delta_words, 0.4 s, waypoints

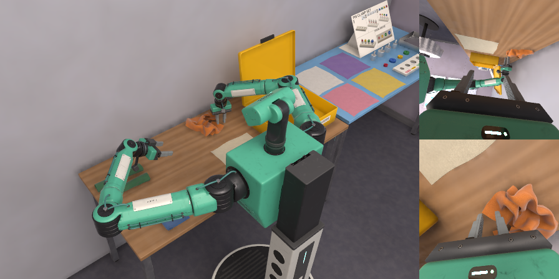R 45 1471 1774, 1 100 0, -95 1 -30, 28. L -220 1266 1334, 69 49 54, -61 -1 79, 70. Base. Camera 1519, -1 67 74, 100 1 0

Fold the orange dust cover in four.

R right 8 down 35 away 3 L right 0
